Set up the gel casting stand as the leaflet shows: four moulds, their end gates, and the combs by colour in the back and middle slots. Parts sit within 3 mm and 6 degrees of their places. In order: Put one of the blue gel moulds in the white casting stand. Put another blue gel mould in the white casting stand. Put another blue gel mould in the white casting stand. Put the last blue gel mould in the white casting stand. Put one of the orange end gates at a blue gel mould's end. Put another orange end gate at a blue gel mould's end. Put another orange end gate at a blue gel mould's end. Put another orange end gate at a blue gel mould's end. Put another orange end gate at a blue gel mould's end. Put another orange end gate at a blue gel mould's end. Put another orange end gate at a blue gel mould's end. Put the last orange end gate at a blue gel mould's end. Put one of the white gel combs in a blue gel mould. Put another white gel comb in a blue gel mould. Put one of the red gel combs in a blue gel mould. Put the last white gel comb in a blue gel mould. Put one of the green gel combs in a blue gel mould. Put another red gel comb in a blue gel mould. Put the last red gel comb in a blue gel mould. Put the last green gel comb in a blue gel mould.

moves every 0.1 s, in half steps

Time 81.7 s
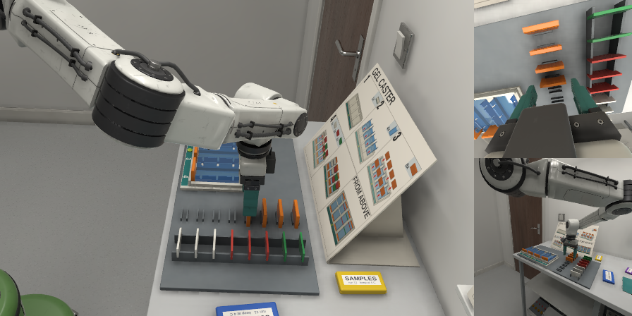C534 R513662441500600500502500400070e472570378

hold
R500498500
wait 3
R500512502
R500526502
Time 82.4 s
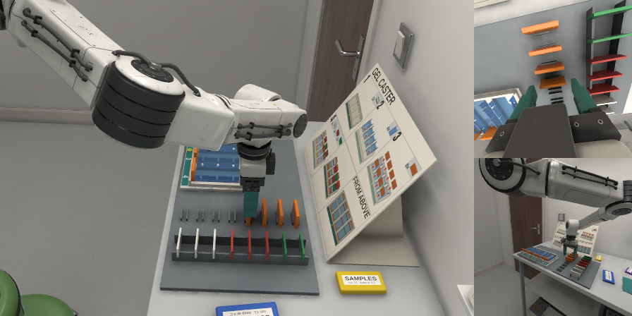C534 R513664441500600500501500400070e472571378

R500528502
R500520500
hold
hold
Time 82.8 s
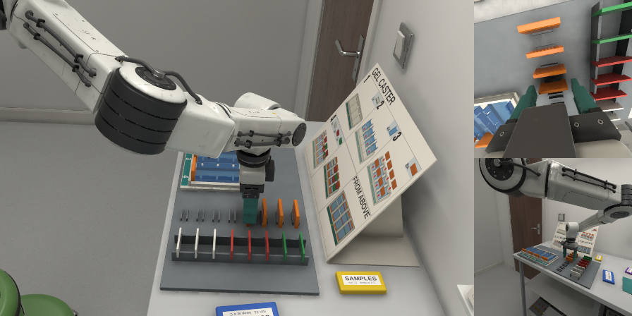C534 R513668441501600500501500400070e472574379

hold
R500500500500500500479
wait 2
R498498500
hold
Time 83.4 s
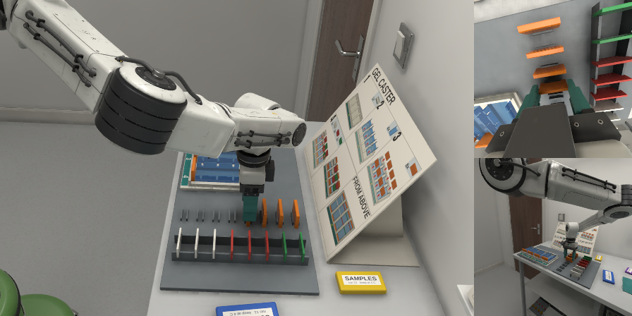C534 R513668441500600500501500400055e472574379

hold
R500500500
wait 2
R500466500
R500434502
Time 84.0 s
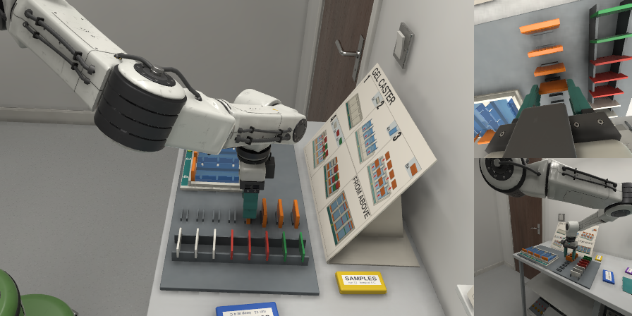C534 R513663441501600500502500400055e472572378

R500426508
R498440524500500502500
R498454557498500501500
R496468590e554494555
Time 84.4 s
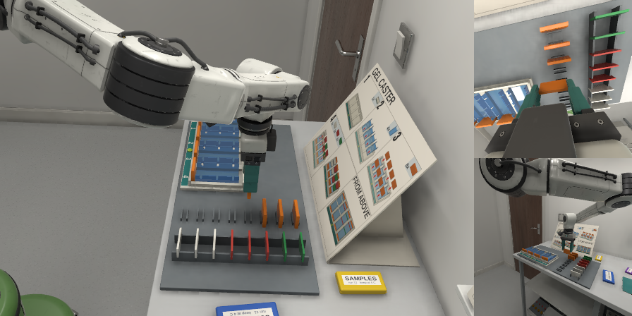C534 R512652449500600499501499400055e475564380

R495484610496500499500e564510572
R495494614e566512583
R495498614498500500500e564510591
R495500614e558510595
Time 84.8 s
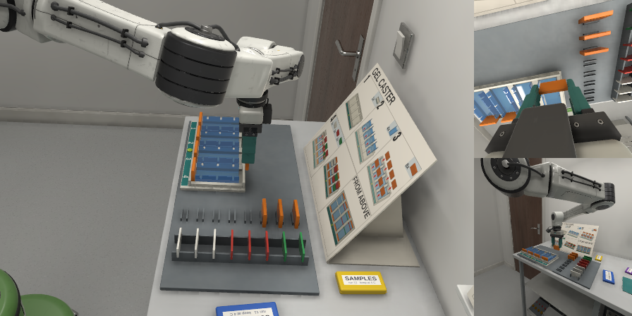C534 R511651473500600497501497400055e488566397

R494500614498500500500e552516602
R494500614
R495500614498500500500
R495500614
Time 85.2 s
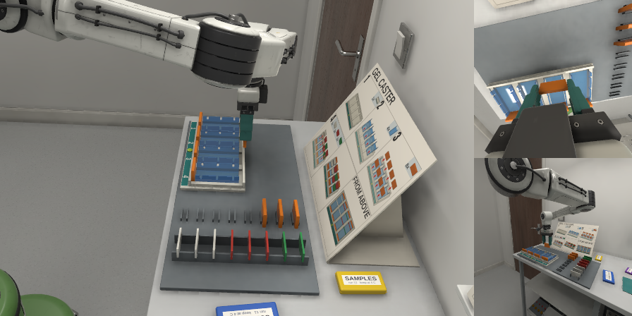C534 R509651497500600495501495400055e497569418

R494498614498500501500
R496498613
R495500614498500500500
R495504608
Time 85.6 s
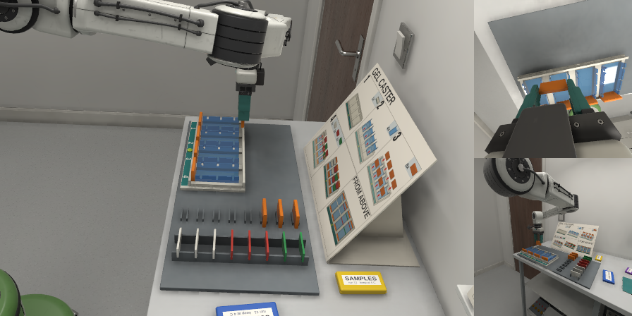C534 R508651517499600493501493400055e501570442

R496514588
R497520561
R498516531
R499506510
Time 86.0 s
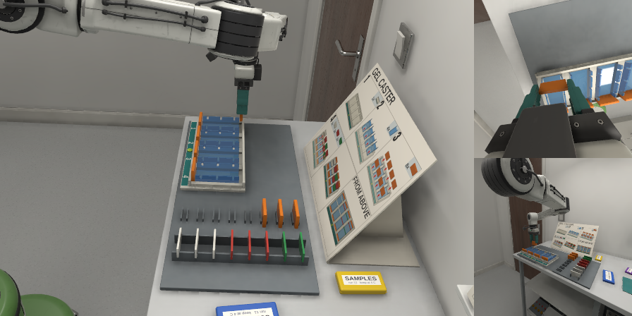C534 R507654531500600493501493400055e500573456

hold
hold
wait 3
R500518500498498500500
R502536500
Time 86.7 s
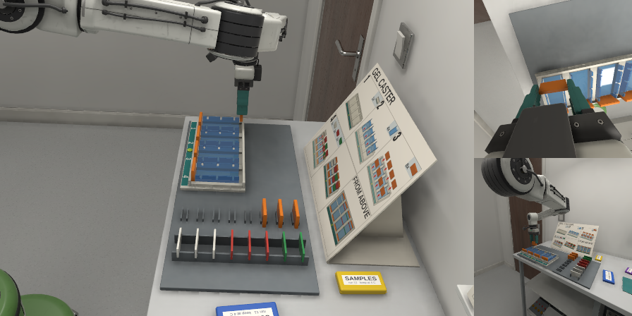C534 R507654531500600493501493400055e500574456

R498534500
R496518499
R498514500500500502500
R500518502498500501500
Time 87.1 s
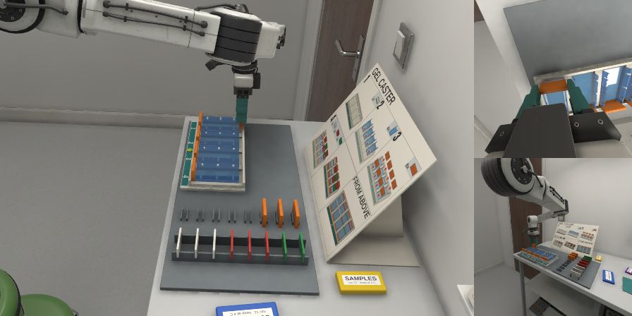C534 R507661531500600492502492400055e499577457

R501516504
R499508506
R500504502506500500500
R500506498513500499500
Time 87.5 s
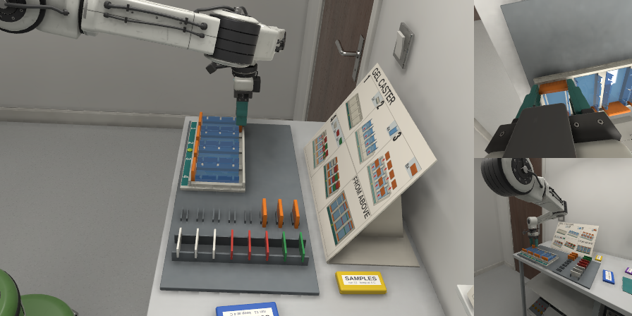C534 R507663532500600493502493400055e499578458

R501506496515500500500
R501504496510500501500
R499502498
hold
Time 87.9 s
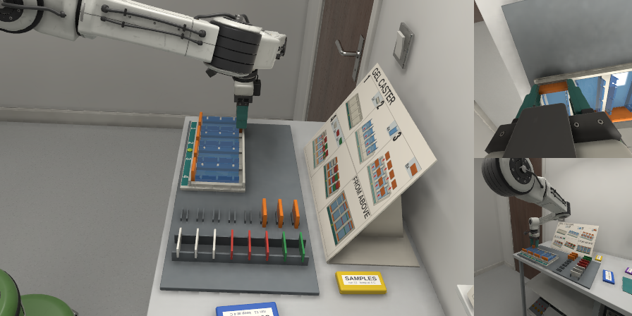C534 R507664531500600500502500400055e499580453

hold
hold
R500500500500500500510
R500500500500500500509
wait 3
